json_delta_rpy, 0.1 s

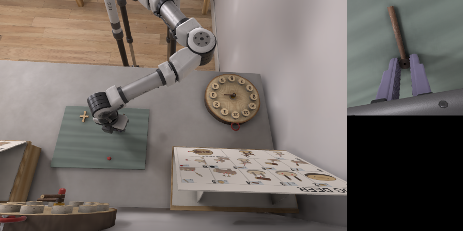R 709 -110 803, -1 0 -100, 31 95 0, 15. Base. Camera 970 70 1558, -38 7 -92, 5 100 5

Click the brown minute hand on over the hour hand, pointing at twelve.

{"arm": {"position": {"x": 0.0, "y": 0.0, "z": 7.3}, "grip": 0.06}}
